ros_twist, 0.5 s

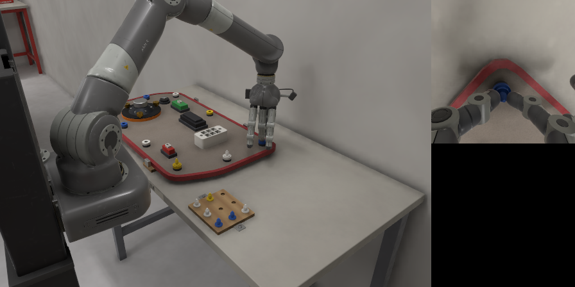R 647 140 928, -9 -11 -99, -69 -71 14, 7, tips 0 -16 176, 30 95 176, 0 15 178, -30 95 176. Base. Camera -52 -757 1516, 43 76 -48, 86 -50 -2

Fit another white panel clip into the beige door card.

twist: {linear: {x: -0.020, y: -0.021, z: 0.069}, angular: {x: 0.00, y: 0.00, z: 0.02}}
gripper: {position: 0.034}
thumb: {thumb_x: 0.000, thumb_y: -0.028, thumb_z: 0.001}
index: {index_x: 0.000, index_y: 0.045, index_z: -0.026}
middle: {middle_x: 0.000, middle_y: 0.025, middle_z: 0.001}
ring: {ring_x: 0.000, ring_y: 0.037, ring_z: -0.020}
cmd_vel: {linear: {x: 0.000, y: 0.000}, angular: {z: 0.000}}
